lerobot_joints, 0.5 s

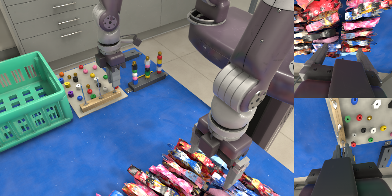R joints 9 28 26 107 0 18 -10, 400 -244 73, 0 0 -100, 1 -100 0, 16. L joints -2 19 26 115 0 19 2, 373 179 107, 0 0 -100, 0 -100 0, 94. Torso joints 766. Base. Camera 650 329 566, -41 -61 -68, -83 56 0
{"right_j1.pos": 9.3, "right_j2.pos": 28.2, "right_j3.pos": 26.4, "right_j4.pos": 107.0, "right_j5.pos": -0.1, "right_j6.pos": 18.4, "right_j7.pos": -9.8, "right_grip.pos": 17, "left_j1.pos": -1.8, "left_j2.pos": 19.3, "left_j3.pos": 26.3, "left_j4.pos": 115.2, "left_j5.pos": 0.0, "left_j6.pos": 19.2, "left_j7.pos": 1.8, "left_grip.pos": 100, "t1.pos": 766.0, "forward.pos": 0.0, "left.pos": 0.0, "turn_left.pos": 0.0}

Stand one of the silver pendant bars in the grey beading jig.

{"right_j1.pos": 9.2, "right_j2.pos": 28.2, "right_j3.pos": 26.4, "right_j4.pos": 106.9, "right_j5.pos": -0.1, "right_j6.pos": 18.4, "right_j7.pos": -9.7, "right_grip.pos": 0, "left_j1.pos": -1.8, "left_j2.pos": 19.4, "left_j3.pos": 26.3, "left_j4.pos": 115.2, "left_j5.pos": 0.0, "left_j6.pos": 19.2, "left_j7.pos": 1.8, "left_grip.pos": 100, "t1.pos": 766.0, "forward.pos": 0.0, "left.pos": 0.0, "turn_left.pos": 0.0}
